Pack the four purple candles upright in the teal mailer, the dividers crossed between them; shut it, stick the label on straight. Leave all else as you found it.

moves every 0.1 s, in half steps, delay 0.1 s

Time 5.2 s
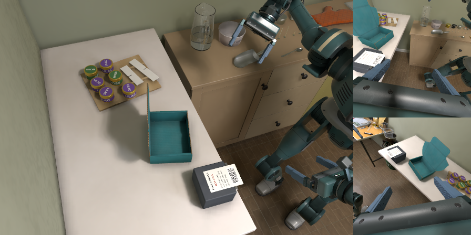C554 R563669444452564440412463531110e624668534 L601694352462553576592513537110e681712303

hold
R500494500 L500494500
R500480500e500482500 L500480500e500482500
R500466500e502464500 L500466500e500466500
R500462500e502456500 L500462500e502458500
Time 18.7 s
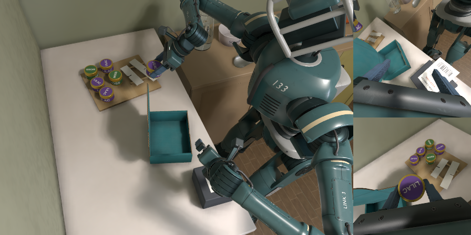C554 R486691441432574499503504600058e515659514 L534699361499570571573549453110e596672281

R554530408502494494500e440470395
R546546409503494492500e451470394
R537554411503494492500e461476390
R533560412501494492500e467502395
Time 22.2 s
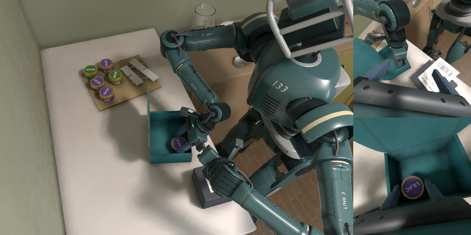C554 R508727390443582496494500600064e501668455 L534699361499570571573549453110e596672281

R481446541
R470464568502500498500
R467480588504500498500
R468492600506500499500
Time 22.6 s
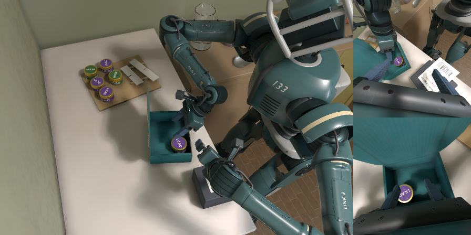C554 R502719403444583497493499600064e500662471 L534699361499570571573549453110e596672281

R471500604506502500504
R471506606504504502500
R471512606504504504500e535496613
R464516601504504504500
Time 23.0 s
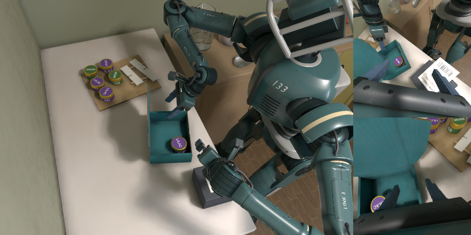C554 R496720426443582501495496600068e505661496 L534699361499570571573549453110e596672281

R456516597502506504500
R443516588500508504500
R431516581498508502500
R418514569498508502500
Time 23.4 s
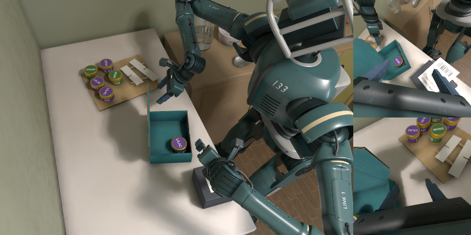C554 R484723445441581504500496600068e517663516 L534699361499570571573549453110e596672281

R409508559496510502500
R404506546496510500500
R400502540496510500500
R397500534498512500500e491492491
